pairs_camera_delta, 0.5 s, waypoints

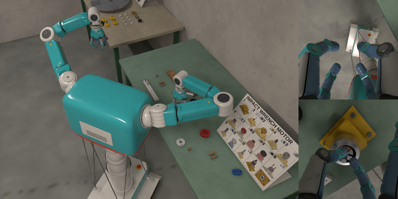R 187 26 1626, 5 67 74, -91 34 -25, 10, tips 0 -12 123, 92 0 112, 0 12 123, -95 0 110. L -314 -343 1691, 3 68 73, 87 -38 32, 43, tips 0 28 123, 28 0 123, 0 -28 123, -29 0 123. Base. Camera 1329, -2 -68 -73

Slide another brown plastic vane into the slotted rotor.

R: position x=-30 y=-50 z=+7 rotation rx=-0.1 ry=+0.0 rz=+0.0 grip=+1 thumb thumb_x=+0 thumb_y=+0 thumb_z=+0 index index_x=+3 index_y=+0 index_z=-3 middle middle_x=+0 middle_y=-1 middle_z=+0 ring ring_x=+0 ring_y=+0 ring_z=+0 | L: position x=+0 y=+0 z=+0 grip=+1 thumb thumb_x=+0 thumb_y=+0 thumb_z=+0 index index_x=+0 index_y=+0 index_z=+0 middle middle_x=+0 middle_y=+0 middle_z=+0 ring ring_x=-1 ring_y=+0 ring_z=+0 | base forward=+0 left=+0 turn_left=+0.0
